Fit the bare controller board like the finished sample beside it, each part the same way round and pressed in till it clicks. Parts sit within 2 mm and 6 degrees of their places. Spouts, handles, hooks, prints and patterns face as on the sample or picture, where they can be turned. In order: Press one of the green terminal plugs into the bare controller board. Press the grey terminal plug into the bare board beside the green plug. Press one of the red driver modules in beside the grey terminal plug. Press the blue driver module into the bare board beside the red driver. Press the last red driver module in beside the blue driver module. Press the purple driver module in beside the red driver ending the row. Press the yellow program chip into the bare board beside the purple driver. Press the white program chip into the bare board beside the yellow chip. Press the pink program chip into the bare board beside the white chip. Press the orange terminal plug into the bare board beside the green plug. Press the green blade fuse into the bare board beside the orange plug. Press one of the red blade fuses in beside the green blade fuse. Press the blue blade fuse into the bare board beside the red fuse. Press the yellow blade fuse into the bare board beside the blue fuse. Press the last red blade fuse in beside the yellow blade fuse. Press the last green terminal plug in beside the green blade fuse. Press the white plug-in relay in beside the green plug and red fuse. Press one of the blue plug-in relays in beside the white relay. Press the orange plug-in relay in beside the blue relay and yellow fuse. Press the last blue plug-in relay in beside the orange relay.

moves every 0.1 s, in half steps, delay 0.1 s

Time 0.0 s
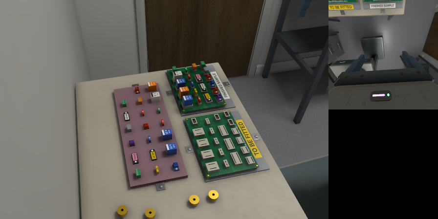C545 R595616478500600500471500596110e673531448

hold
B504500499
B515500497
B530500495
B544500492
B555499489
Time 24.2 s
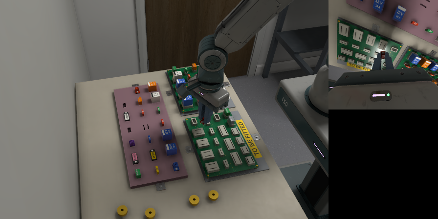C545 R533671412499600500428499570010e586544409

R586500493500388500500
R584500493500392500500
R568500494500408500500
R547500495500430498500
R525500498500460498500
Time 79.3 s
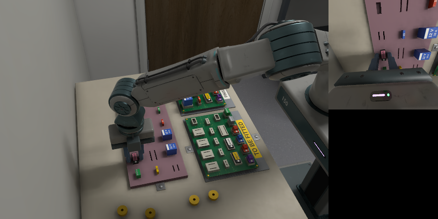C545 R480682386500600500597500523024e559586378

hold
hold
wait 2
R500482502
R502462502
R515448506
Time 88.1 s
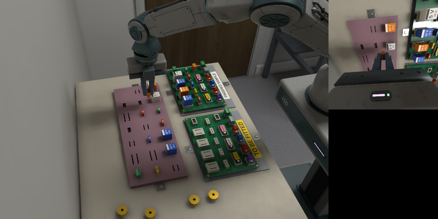C545 R490669440499600500597501523010e558569401

R612500467
R613500465
R612500467e574450481
R612500467e577452485
R612500467
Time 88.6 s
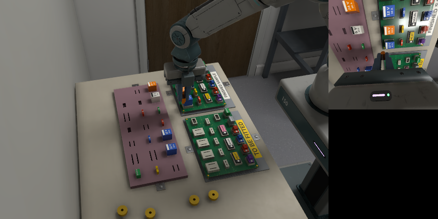C545 R518669432499600500597501523010e576554396

R606502468
R583510474
R555518482
R526514492
R508506499
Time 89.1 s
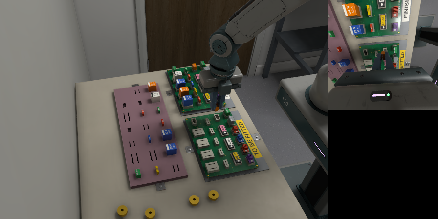C545 R541670425500600500597500523010e591545396

hold
hold
hold
hold
R500518500
R500534498
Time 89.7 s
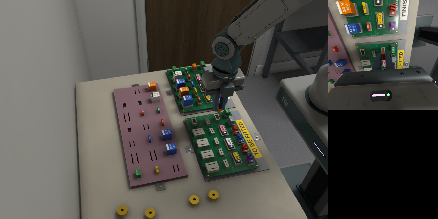C545 R542671425500600500597500523010e591545396

R500534498
R500524500
R500530500
R500538500
R500530500
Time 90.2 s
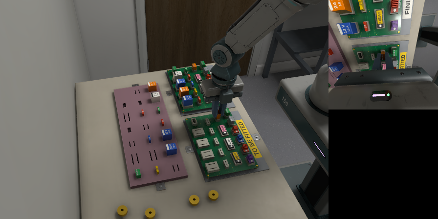C545 R542678424500600500597500523010e585548396

R500518500
R500506500
R500500500
R500498500
hold
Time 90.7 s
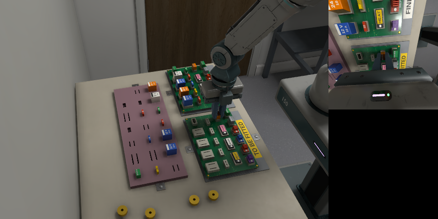C545 R542679424500600500597500523010e585548396

hold
R500498500500500500510
R500498500500500500507
hold
hold
R500498500
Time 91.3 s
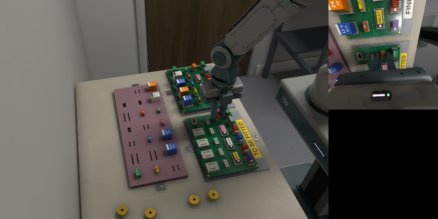C545 R542678424500600500597500523017e585548396

R500484500
R496470501
R479464505
R454470509
R421482514
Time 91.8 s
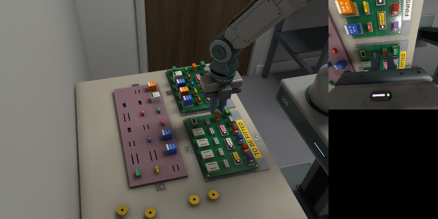C545 R540673425500600500597501523017e588546396

R396494519e438544482
R383500523
R379502522
R381500522
R388500521
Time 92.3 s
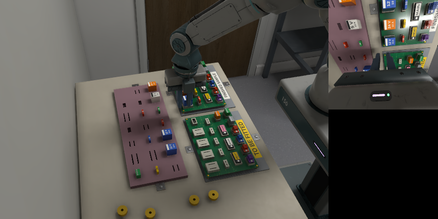C545 R513672430500600500597500523017e574557394

R411508515
R440516511
R471514506
hold
hold
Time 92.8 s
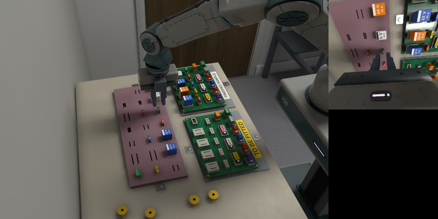C545 R496674433500600500597500523017e561567397

hold
hold
R500522500
R500542500
R500546500
R500530500
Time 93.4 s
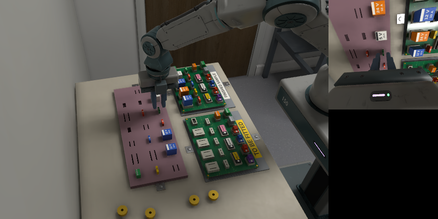C545 R497678433500600500597500523017e559569397

R500514502
hold
hold
hold
R502500500500500500482
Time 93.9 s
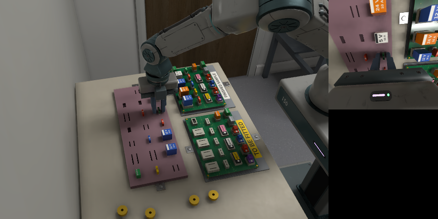C545 R496682433500600500597500523017e558571397

R500502500
hold
hold
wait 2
R500482500
R502464498e516486490
